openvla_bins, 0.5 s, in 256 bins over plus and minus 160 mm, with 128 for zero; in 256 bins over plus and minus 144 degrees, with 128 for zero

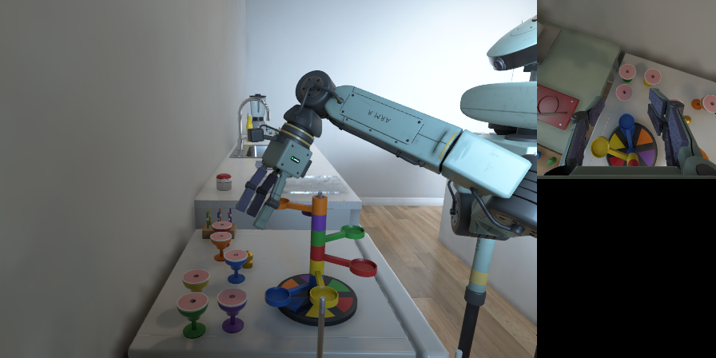R -25 63 619, -48 88 5, -33 -23 91, 70. Base. Camera 1292, 0 -97 -25

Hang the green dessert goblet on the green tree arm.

59 194 121 128 121 126 148 128 128 128
